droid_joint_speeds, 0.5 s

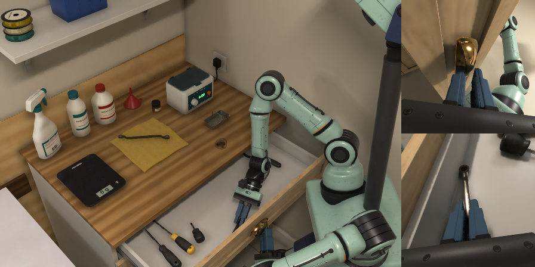R joints 20 39 5 136 115 33 -22, 279 -70 19, 35 68 -64, 89 -45 0, 10. L joints 18 87 -3 100 66 99 48, 186 -20 18, 0 -88 48, -43 43 79, 15. Torso joints 276. Camera 414 917 1329, 0 -75 -67, -100 0 0

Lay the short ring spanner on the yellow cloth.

[0.05, -0.70, 0.20, 0.04, -0.94, -0.19, 1.27, 1.00, 0.00, 0.00, 0.00, 0.00, 0.00, 0.00, 0.00, 1.00, 0.000]
